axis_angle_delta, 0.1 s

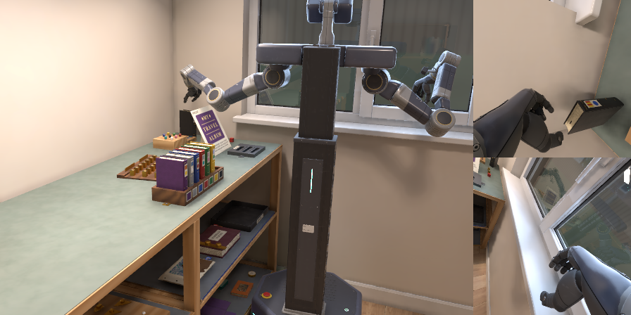R 323 -415 291, 14 0 -99, 78 62 11, 50, tips 15 14 124, 21 79 125, 4 79 125, -13 80 122, -27 82 109. L 432 767 210, 28 58 -77, -90 43 0, 26, tips 15 -18 124, 15 -75 125, 6 -43 74, -10 -40 66, -22 -39 60. Base. Camera -1854 -176 590, 92 27 -28, 28 -96 2

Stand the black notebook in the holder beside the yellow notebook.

right position: 0.0 0.0 0.0; gripper: 5.0; thumb: 0.0 0.0 0.0; index: 0.0 0.1 0.0; middle: 0.0 0.0 0.0; ring: 0.0 0.0 0.0; little: 0.0 0.0 0.0
left position: 1.0 1.2 -2.3; rotation: 0.27 0.10 0.96 0.4; gripper: 2.6; thumb: 0.0 0.0 0.0; index: 0.0 0.0 0.0; middle: 0.0 0.0 -0.1; ring: 0.0 0.0 0.0; little: 0.0 0.0 0.0
base: 0.0 0.0 0.0
